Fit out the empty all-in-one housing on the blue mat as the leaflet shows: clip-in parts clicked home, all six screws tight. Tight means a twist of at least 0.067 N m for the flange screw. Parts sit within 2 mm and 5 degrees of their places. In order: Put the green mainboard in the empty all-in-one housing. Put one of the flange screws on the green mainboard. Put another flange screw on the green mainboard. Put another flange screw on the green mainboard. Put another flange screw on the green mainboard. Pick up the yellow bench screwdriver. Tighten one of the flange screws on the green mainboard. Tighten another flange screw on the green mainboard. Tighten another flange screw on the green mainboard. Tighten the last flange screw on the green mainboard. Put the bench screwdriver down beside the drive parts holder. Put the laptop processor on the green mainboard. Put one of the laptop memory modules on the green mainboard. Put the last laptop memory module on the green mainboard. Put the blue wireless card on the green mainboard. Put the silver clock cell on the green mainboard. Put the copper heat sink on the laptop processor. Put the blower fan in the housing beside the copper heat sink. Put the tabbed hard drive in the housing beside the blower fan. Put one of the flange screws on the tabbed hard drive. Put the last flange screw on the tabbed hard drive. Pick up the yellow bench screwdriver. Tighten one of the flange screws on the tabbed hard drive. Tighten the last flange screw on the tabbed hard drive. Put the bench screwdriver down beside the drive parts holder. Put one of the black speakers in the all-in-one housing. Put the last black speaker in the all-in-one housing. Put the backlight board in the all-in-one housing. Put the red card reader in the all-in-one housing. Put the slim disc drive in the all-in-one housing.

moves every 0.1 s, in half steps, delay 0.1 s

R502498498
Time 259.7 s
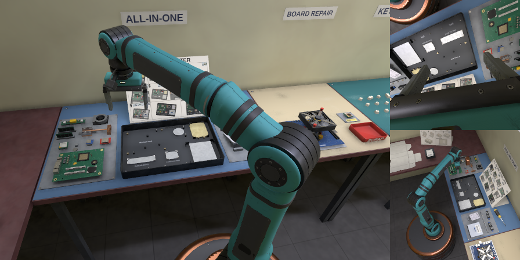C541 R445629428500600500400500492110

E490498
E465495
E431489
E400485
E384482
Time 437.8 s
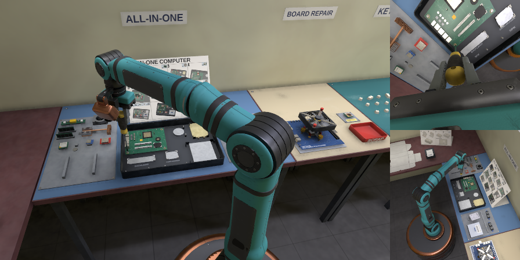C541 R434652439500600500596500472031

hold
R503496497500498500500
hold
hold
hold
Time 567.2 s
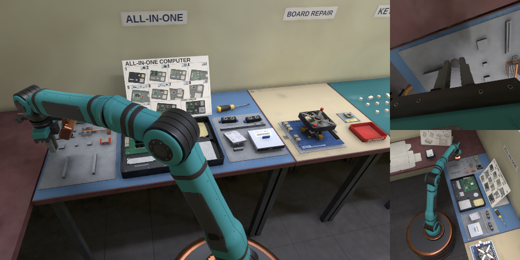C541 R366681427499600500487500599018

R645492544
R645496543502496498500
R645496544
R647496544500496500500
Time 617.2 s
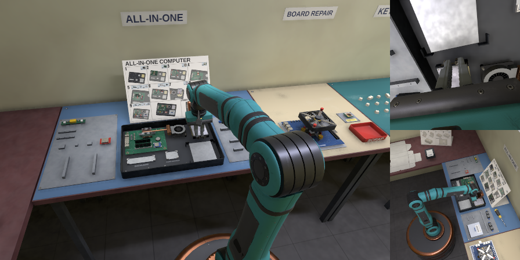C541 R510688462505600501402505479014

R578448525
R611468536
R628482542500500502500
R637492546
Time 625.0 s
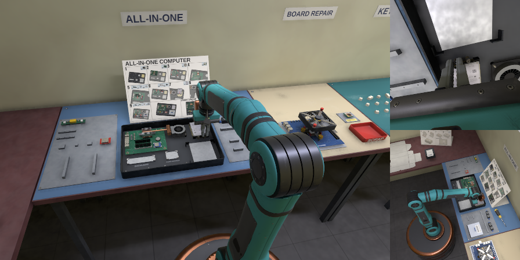C541 R516690464500600500402500479008

R500506500495500466500
R500506500
R500506498
R500506498
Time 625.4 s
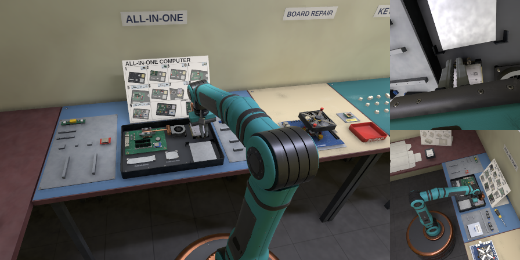C541 R516691464515599497403514479008

R500508498
R500508498
R500506498
R500508498
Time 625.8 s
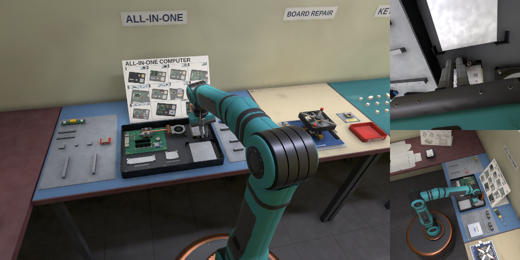C541 R516692464516599498403515479008

hold
hold
R502500498496500507500
R503494497495500513500
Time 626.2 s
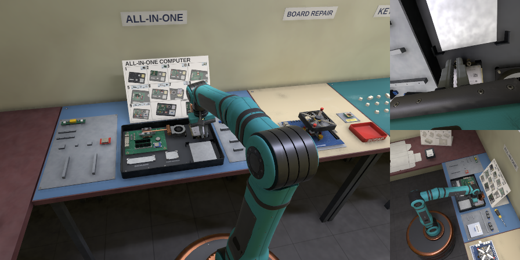C541 R516692464516599498403515479008

R503492497495500513500
hold
R500496498
R500502498
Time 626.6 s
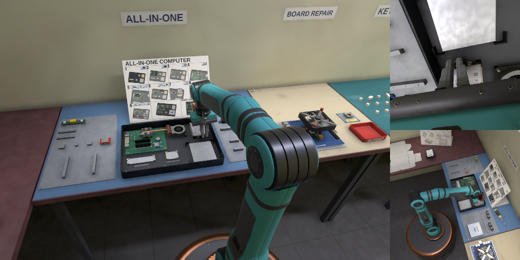C541 R516691464510599495403509479008

R500506498
R500506498
R500506498
hold
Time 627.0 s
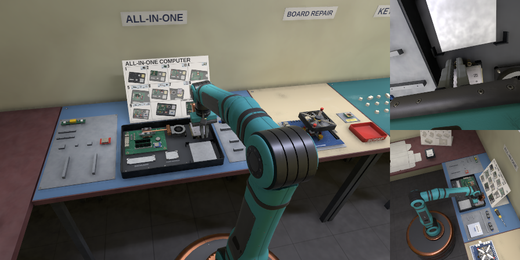C541 R516692464510599495403509479008

R500502498
hold
hold
hold
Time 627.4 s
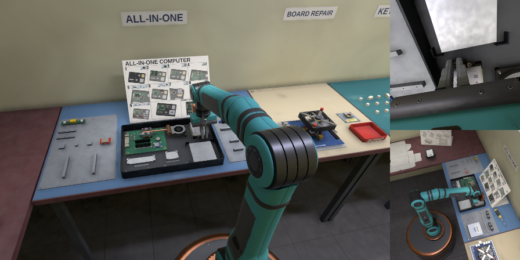C541 R516693464510599495403509479008

R500498500500500500506
hold
hold
hold
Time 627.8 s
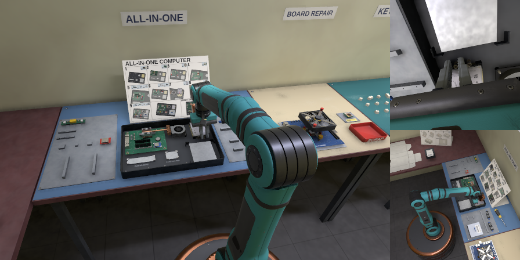C541 R516693464510599495403508479014

R500490498
R500474498
R502454500502502500500
R505436503502506500500
R518434520502516500536
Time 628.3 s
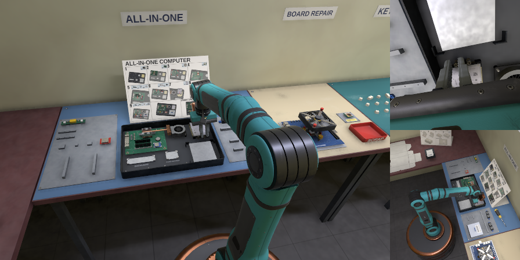C541 R516690464510599495403509479014

R537442547504532501500
R559460574506550501500
R577474600508568503500
R588486613510582503500
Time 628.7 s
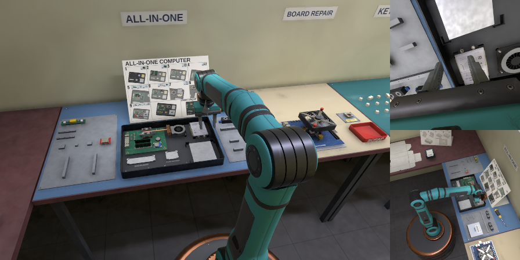C541 R521681470509600496401508493050

R591494618510590502500
R589496619508592503500
R586498618509592502500
R577498618508588503500
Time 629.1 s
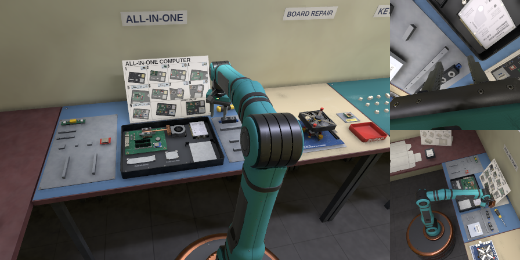C541 R534680488505600497408506538050

R563500614506580503500
R537500607505570504500
R507500595504560502500
R481502579503550503500
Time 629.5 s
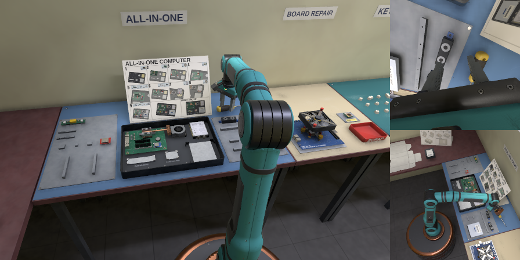C541 R545680506502600499434502575050

R462506561502542501500
R460512543502532501500
R468516528502522501500
R482516513502514501500
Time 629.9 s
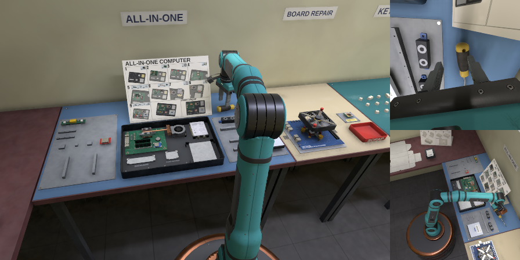C541 R541681517501600499455501589050

hold
R496504500
hold
hold
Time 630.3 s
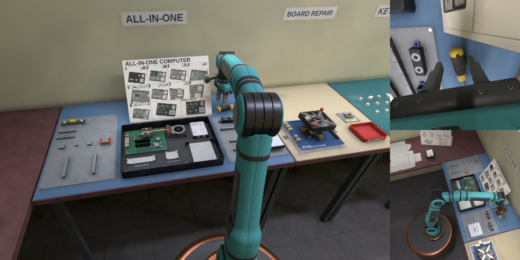C541 R539683519500600500460500592050

hold
R502508501497500507500
R505520504493502517500
R508534508490504524500
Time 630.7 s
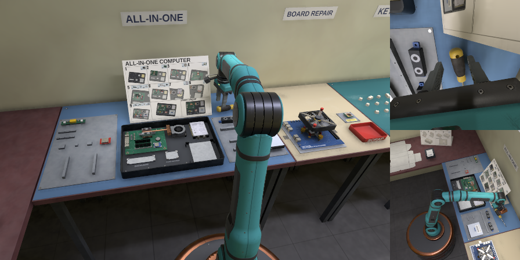C541 R538684519499600499460500592050

R508542508490506528500
R505544504492504523500
R500542500
R496538498
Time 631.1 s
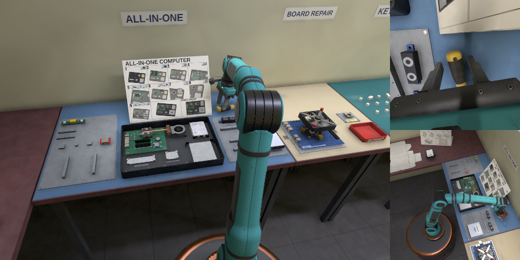C541 R539690521485599494462500593050

R495530496
R495520496
R497512497
hold
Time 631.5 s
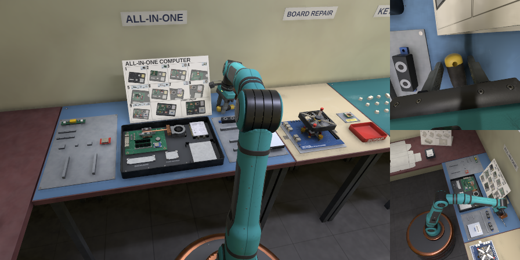C541 R539696521484598494463500593050

hold
hold
R501498498500500500497
hold
hold
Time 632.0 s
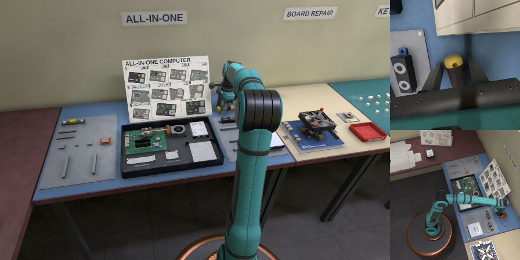C541 R539696520484598494463500593050

R499496497500500500497
hold
R499496497500500500497
hold
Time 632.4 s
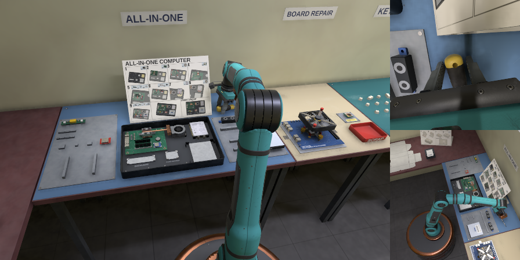C541 R539696520484598494463500593044

R500498500500500500497
hold
R500498500500500500497
hold
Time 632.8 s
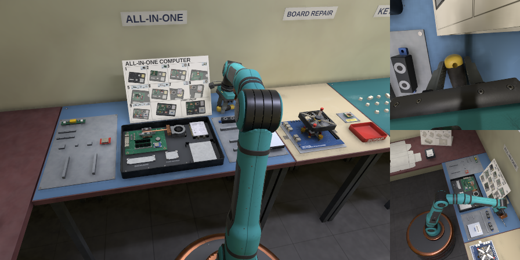C541 R539696521484598494463500593038

R499498497500500500497
hold
R499498497500500500497
hold
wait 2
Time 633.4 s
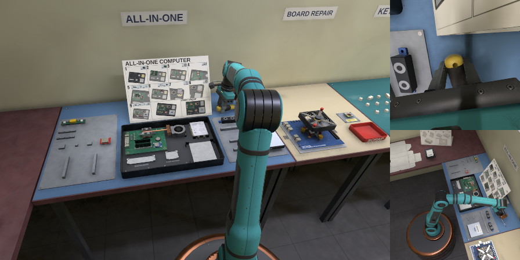C541 R539696521484598494462500593033

hold
R499480497497502507500
R498462499492502519500
R494438504487506532500
R487420510485508543500
R482410514483514549500
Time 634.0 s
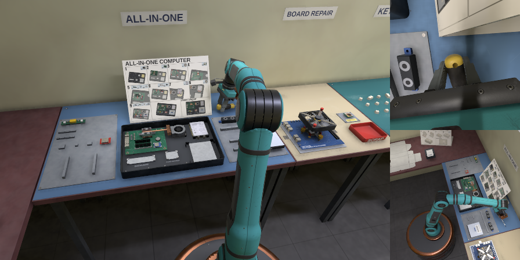C541 R538692521476597491464500593033

R478404519482518553500
R477406522483522553500
R477408524486524556500
R483414524488526557500
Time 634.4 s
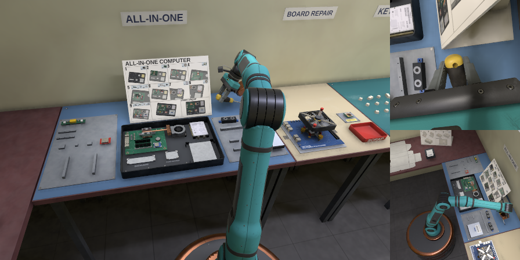C541 R535678524450585485472500596033

R488418524490528557500
R495424521492528558500
R503428517494528558500
R513434512496526556500
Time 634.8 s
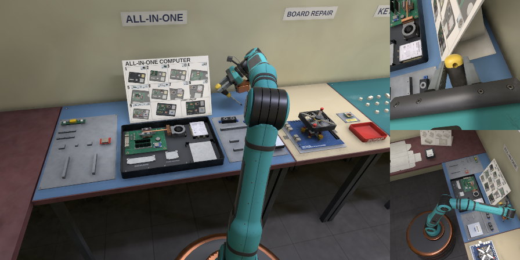C541 R533666527425565490486500599033

R521442508498524556500
R534450502498520556500
R546456499500518558500
R560464496502512558500
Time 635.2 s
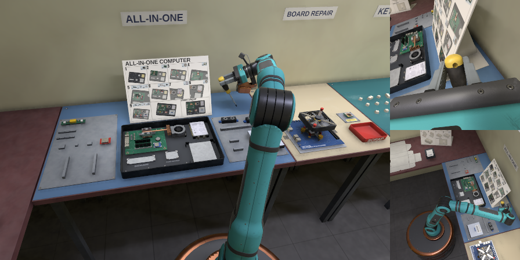C541 R536656529408539500500500600033

R568470495503508556500
R564478495502504548500
R554486495502502536500
R534498496501500522500
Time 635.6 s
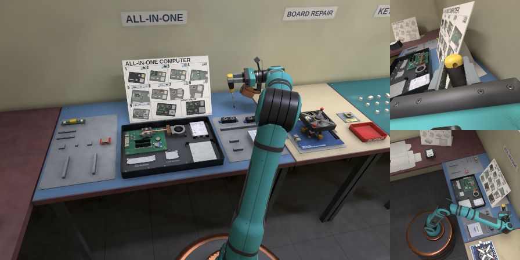C541 R546652529401510506506500600033

R520504497
R518506497
R528504496
R548506495
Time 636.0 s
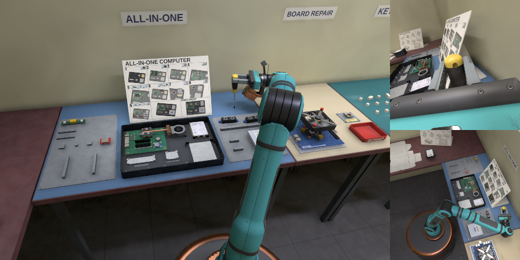C541 R550652529400500506506500600033

R562510495
R568516496500500496500
R562520497499500490500
R542522498499500476500
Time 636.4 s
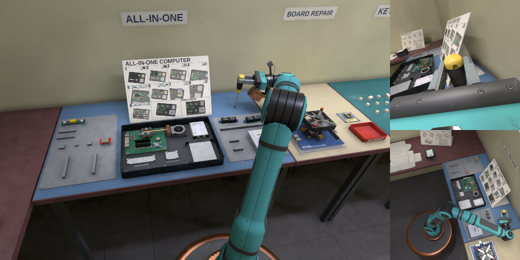C541 R559652528400499506506500600033

R522520499498500460500
R506518498497500450500
R498516500499500446500
R498514500499500446500
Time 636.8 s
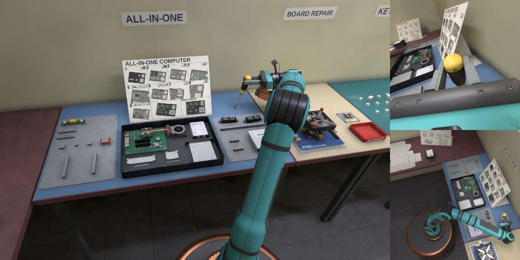C541 R565654528401514505505501600033

R498514500499500446500
R500512500497500446500
R500512498499502444500
R500510498499502444500
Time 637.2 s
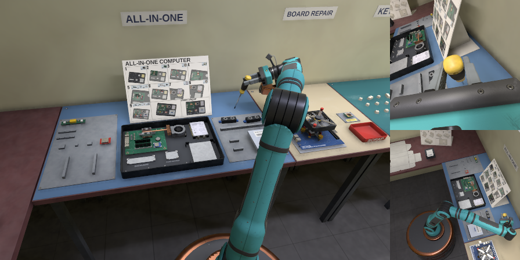C541 R565655528409541504505501600033

R500510498499502444500
R500508500499500446500
R502508500499500446500
R502506498497500446500
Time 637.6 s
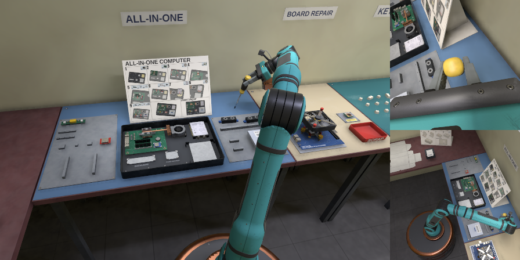C541 R565657528425566504505500600032

R502506498497500446500
R502504498497500446500
R502504498499500446500
R504502498499500446500
